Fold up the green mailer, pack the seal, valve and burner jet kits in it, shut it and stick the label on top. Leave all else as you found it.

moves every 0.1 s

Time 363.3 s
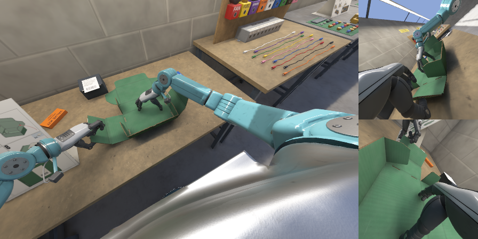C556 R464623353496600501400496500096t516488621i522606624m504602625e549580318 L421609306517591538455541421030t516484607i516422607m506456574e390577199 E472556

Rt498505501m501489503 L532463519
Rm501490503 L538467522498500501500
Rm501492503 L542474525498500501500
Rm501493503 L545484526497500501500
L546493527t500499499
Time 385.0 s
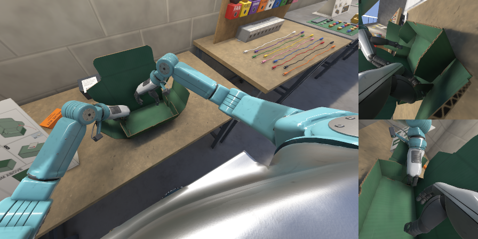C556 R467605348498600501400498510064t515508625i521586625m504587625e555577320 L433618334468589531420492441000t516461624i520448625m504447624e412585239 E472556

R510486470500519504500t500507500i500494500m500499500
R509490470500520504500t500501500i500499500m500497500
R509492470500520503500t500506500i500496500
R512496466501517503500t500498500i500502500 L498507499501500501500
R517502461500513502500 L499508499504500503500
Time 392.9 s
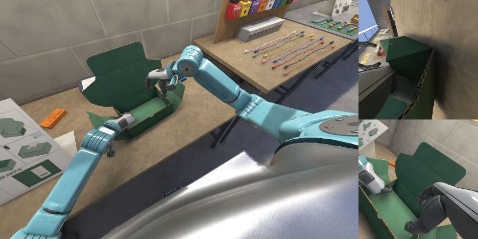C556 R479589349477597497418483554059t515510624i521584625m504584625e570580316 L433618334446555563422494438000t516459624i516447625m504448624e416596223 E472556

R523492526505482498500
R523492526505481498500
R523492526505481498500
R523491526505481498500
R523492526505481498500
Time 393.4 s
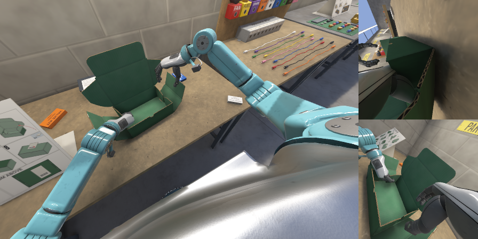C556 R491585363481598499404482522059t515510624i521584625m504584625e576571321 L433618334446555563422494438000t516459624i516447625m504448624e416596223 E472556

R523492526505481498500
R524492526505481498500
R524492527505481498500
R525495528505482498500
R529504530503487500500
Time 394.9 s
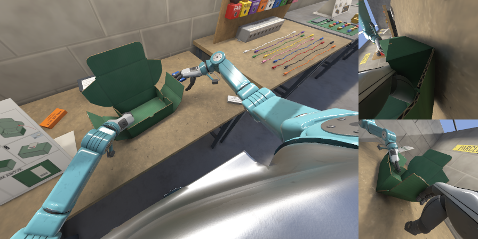C556 R505607379460592499408460497059t515510624i521584625m504584625e574576319 L433618334446555563422494438000t516459624i517447625m504448624e416596223 E472556

R481479489503491493500
R480479488504489493500
R478482487504487492500
R476484487504486492500
R475487486505486493500
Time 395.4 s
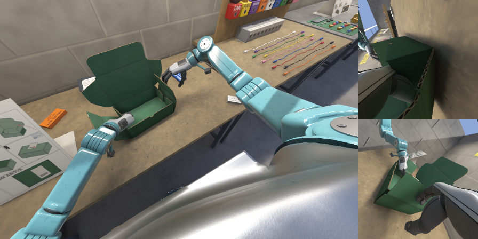C556 R495599373472596499407472477059t515510624i521584625m504584625e568570324 L433618334446555563422494438000t516459624i517447625m504448624e416596223 E472556

R474490484506486493500
R475493485506488493500
R484496490504493495500
hold
R500501500500499500500i501502500
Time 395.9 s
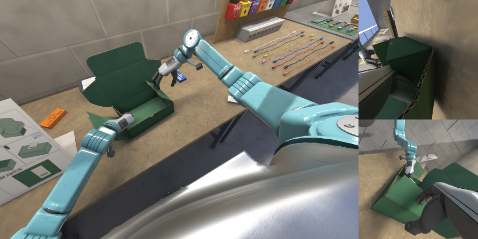C556 R486596368481598503410484460059t515510624i521583625m504584625e560566326 L433618334446555563422494438000t516459624i517447625m504448624e416596223 E472556

hold
Ri501502500
hold
R496502498502497500500 Lt503475489i503519492m500506497
R490504495505491499500i500502500 Lt504474487i503520491m500507496
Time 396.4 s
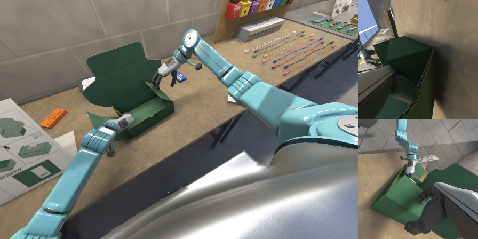C556 R485596367481598504411484457059t515510624i521583625m504584625e559566326 L433618334446555563422494438000t516459624i518446626m504448625e416596223 E472556

R487507492507491500500
R488511491507495502500i500503500
R492515493506499504500
R495517495506500505500
R497518496506500505500i500503500
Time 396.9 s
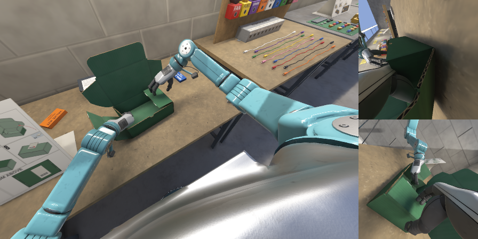C556 R481602364475596514415485449060t515510624i521585625m504584625e559571324 L433618334445555563422494438000t517458624i519446626m504448624e416596223 E472556

R498518497506500504500 L500505500500500500500
R500518499505500504500 L500505501499500500500
R502518501505500504500t500501500 L499504502499500500500
R501516502506498503500t500505500i500495500m500495500
R499514502507494500500t500506500i500499500 Lt502475488i500522490
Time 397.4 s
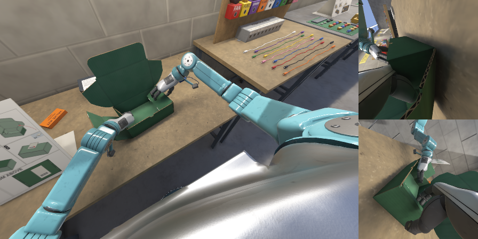C556 R480610364468592523417485446056t516513624i521584625m504582625e563577320 L433618334446556563422494438000t517458624i519446626m504448624e416596224 E472556

R498513502507493499500m500494500
R499512501506497499500t500504500m500500501
R500511500505500500500t500509500m500501500
R501510501504501500500t500502500i500496500m500499500
R501509501503501500500t500503499i500494500m500497499
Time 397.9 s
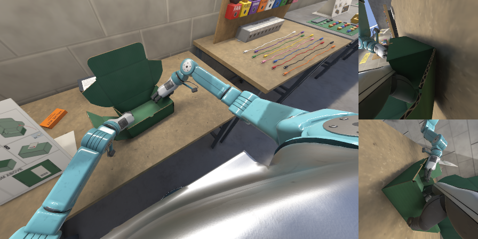C556 R480616365468590530419491441047t516520624i521584625m504580625e563579318 L434618334446556563422495438000t517458624i520446626m504448624e416596224 E472556

R501508501503501500500t500503499i500493500m500495499
R501507501503501500500i500495500m500496500
R502507502502501500500t500503500i500496500m500496500
R502507503t500503500i500496500m500497500
R502506503501500500500t500503500i500496500m500497500
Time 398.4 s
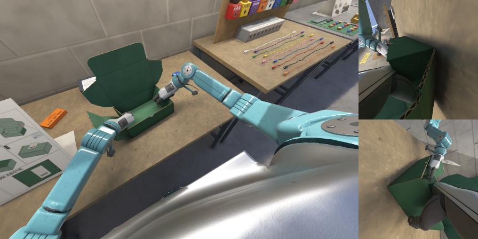C556 R481619365468588534419492442037t516524624i521577625m504575625e565580317 L433618334446556563422495438000t517458624i520446626m504448624e416596224 E472556

R501504503501500501500t500504500i500496500m500496500
R501503503501500501500t500505500i500495500m500495500
R501502504501500502500t500505499i500494499
R500501504501500502500t500506498i500493499m500494499
R500501504503500503500t500506498i500492499m500494499
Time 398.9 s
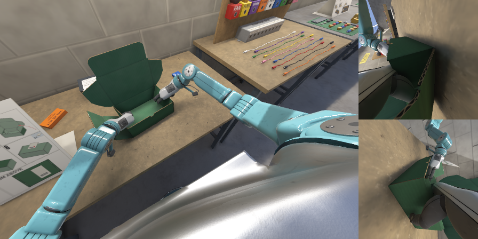C556 R481619366464586535420491441027t516531623i521573625m504572625e565581316 L434618334446556563422495438000t517458624i520447626m504448624e416596224 E472556

R501501502505499505500t500506499m500494499
R502501501507498509500t500507499i500493499m500494499
R503501501508497512500t501508499i500492499m501494499
R503502501506496512500t501509497i500491498m501493498
R502503501503496510500t501511497i500489498m500492498
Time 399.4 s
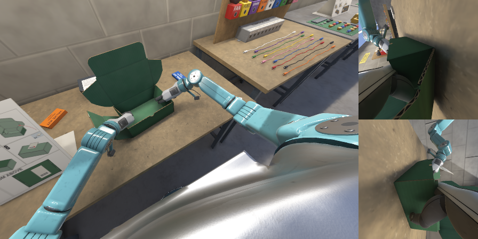C556 R481619366449575542425484436023t517531623i521571625m505569625e569585312 L434618334446556563422495438000t517458624i520447626m504448624e416596224 E472556

R502506502502497507500t500513496i500489498
R503508502t499515495
R503510502501498503500t499517495i499491498
R503511502i499488497m500493498
R503511502t500518494m501492498
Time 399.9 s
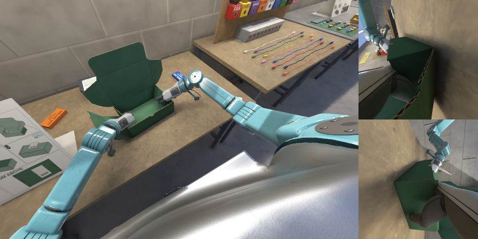C556 R480619367448575541425483436021t517531623i521568625m504566625e568586312 L434618335446556562422494437000t517458624i520447626m504448624e417596224 E472556

R503512502t500519494i499488497
Rt501520493i499488496
R503512502
Rt501522492i499487496m500492497
Lt503475488i499523489
